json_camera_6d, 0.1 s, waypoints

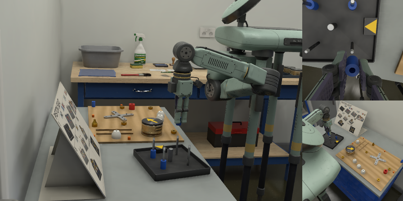R 104 63 1372, -5 97 25, -37 -25 89, 18. Base. Camera 1415, 5 -97 -25
{"arm": {"position": [0.104, 0.063, 1.372], "rotation": [-0.928, 0.048, -0.368, -0.368, -0.253, 0.895], "gripper": 0.018}, "base": [0.000, 0.000, 0.000]}

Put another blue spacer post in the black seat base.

{"arm": {"position": [0.102, 0.090, 1.380], "rotation": [-0.928, 0.048, -0.369, -0.368, -0.253, 0.895], "gripper": 0.010}, "base": [0.000, 0.000, 0.000]}
